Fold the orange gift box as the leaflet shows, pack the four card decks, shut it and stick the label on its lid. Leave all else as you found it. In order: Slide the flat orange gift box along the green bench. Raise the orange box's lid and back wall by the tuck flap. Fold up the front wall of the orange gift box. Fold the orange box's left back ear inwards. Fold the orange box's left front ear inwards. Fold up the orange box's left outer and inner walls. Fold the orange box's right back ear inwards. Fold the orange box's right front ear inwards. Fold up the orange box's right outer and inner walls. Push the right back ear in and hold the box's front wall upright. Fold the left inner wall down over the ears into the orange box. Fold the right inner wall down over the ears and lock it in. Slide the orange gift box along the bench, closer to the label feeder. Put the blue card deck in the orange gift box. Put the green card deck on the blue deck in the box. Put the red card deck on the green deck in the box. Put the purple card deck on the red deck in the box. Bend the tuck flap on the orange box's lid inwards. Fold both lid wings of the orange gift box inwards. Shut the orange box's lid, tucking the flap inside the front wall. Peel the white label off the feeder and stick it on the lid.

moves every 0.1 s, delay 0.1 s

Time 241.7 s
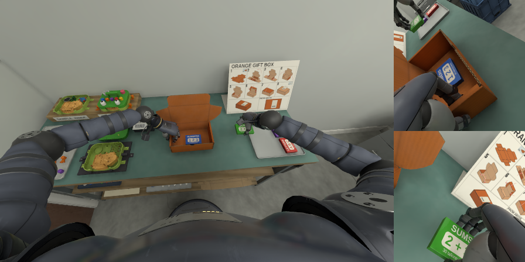C556 R559645356501600500493500600055t516512625i521582625m504582625r487582622l472577609e622594280 L468660346493600501400493497005t516467624i524447625m505448624r490456556l478459550e396583295 E494556

R450491493499499501500
R450492495
R449495495500499500500
R448497496
R449498497500499500500
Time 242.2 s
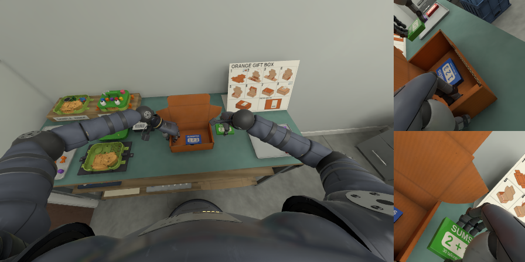C556 R531641352500600500492500600055t516512625i521582625m504582625r487582622l472577609e602606293 L468660346493600501400493497005t516467624i524447625m505448624r490456556l478459550e396583294 E494556

R449498497e457513521
R449500497e456510519
R449501497e454509516
R455510497
R467525499
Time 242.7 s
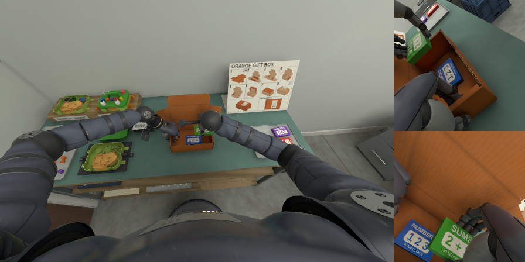C556 R503641351500600499491501600055t516512625i521582625m504582625r487582622l472577609e578612302 L468660346493600501400493497005t516467624i524447625m505448624r490456556l478459550e396583294 E494556

R481534500
R493534500
R500528501t499518497m501495499r500497499
R501520501
R500513500
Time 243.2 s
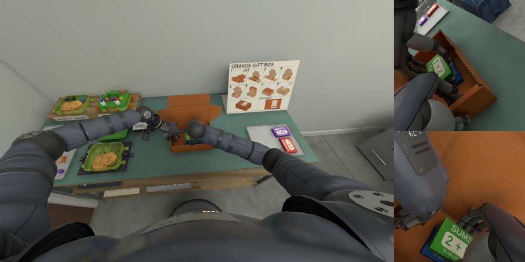C556 R495656351501600499491501600055t516512625i521582625m504582625r487581622l472577609e573617298 L468660346493600501400493497005t516467624i524447625m505448624r490456556l478459550e396583295 E494556

R500509500
R500506499
R500503499
hold
hold
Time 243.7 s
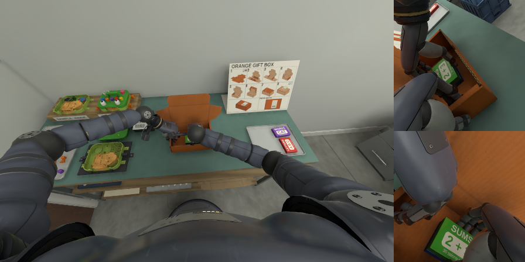C556 R495661351500600500491500600058t516510624i521583626m504583625r487582622l472578609e573618297 L468660346493600501400493497005t516467624i524447625m505448624r490456556l478459550e396583294 E494556

Rt500509500i500495500m500497500r500499500
Rt501500500i500500501m500499500r500500501
Rt500499500i500502500m500502500r500502500l500502500
Rt500498500i500503500m500503500r500503500l500503500
Rt500497500i500504500m500504500r500504499l500505500
Rt500492500i500507500m500507500r500507500l500510500
Ri500507500m500507500r500507500l500513498
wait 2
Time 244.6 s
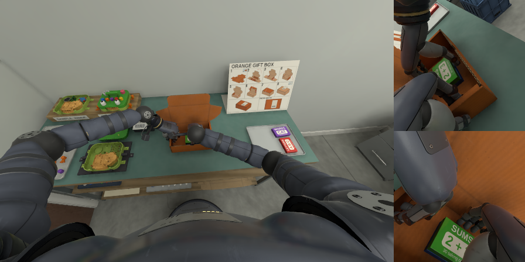C556 R495661351500600499491501600075t515502624i521591626m504591625r487591621l473591609e573618297 L468660346493600501400493497005t516467624i524447625m505448624r490456556l478459550e396583294 E494556

Rr500501500l500503499
R500499500
Rt500501500e502497503
R500491500
R501479499
R502467498500499500500
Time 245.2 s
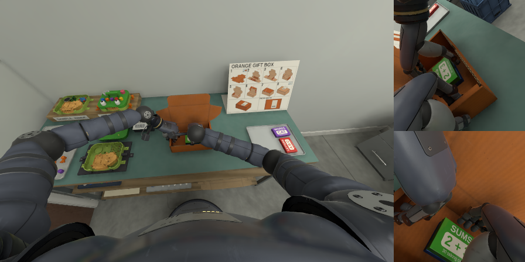C556 R495659351500600499491501600075t515502624i521592626m504592625r487592621l472594608e574616299 L468660346493600501400493497005t516467624i524447625m505448624r490456556l478459550e396583294 E494556

R504458498500498500500
R514461499500495500500
R529473500500489500500e535484504
R540486500499484499500e550481496
R544494501500483500500e553480489
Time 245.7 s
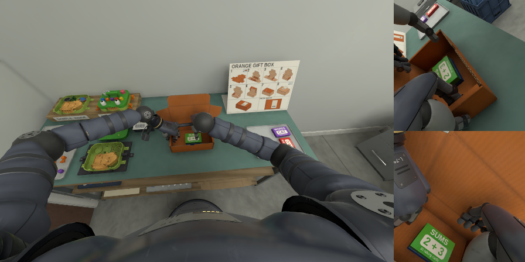C556 R505641350501600500478500598075t515502624i521592626m504592625r487592621l472594608e588609301 L468660346493600501400493497005t516467624i524447625m505448624r490456556l478459550e396583294 E494556

R544499501500483500500
R544501502500482500500
R543501502500482500500
R543501501499483500500
R544501501499483500500
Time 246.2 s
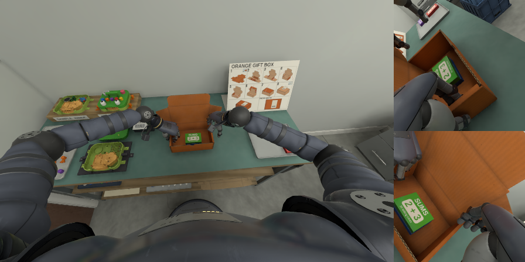C556 R529640351501600500447500585075t515502624i521592626m504592625r487592621l472594608e614595291 L468660346493600501400493497005t516467624i524447625m505448624r490456556l478459550e396583294 E494556

R546502500500483500500
R547503499500483500500 Li497508497
R548504497499483500500
R549505496500483501500
R549506495500483501500
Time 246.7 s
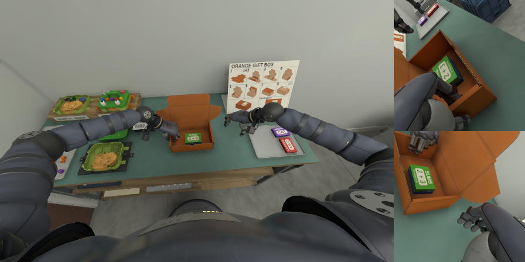C556 R555642351501600500423501563075t515502624i521592626m504592625r487592621l472594608e630579279 L468660346493600501400493497005t516467624i523447625m505448624r490456556l478459550e396583295 E494556

R549506494500484500500
R549507493500484500500
R549507492500484500500
R549507492500484500500
R549507493500484500500
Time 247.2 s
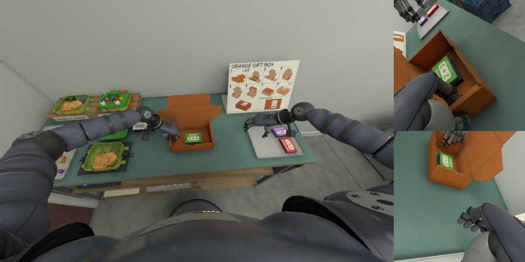C556 R582645348500600501407500537075t515502624i521592626m504592625r487592621l472594608e635572272 L468660346493600501400493497005t516467624i523447625m505448624r490456556l478459550e396583295 E494556

R549507493500484500500
R549508493500484499500
R549508493500484499500
R548507493499484499500
R547506494499484499500e493508513
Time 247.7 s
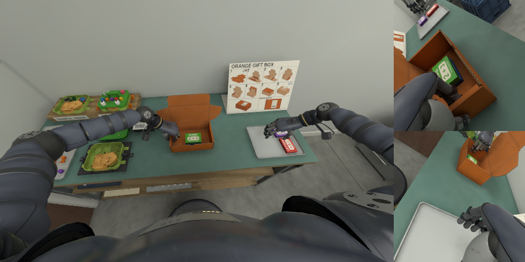C556 R610650344500600501400500508075t515502624i521592626m504592625r487592621l472594608e634574273 L468660346493600501400493497005t516467624i523447625m505448624r490456556l478459550e396583295 E494556

R542506494500486500500e493507514
R535506495500489499500
R524504496500492499500
R510501499
R502500500
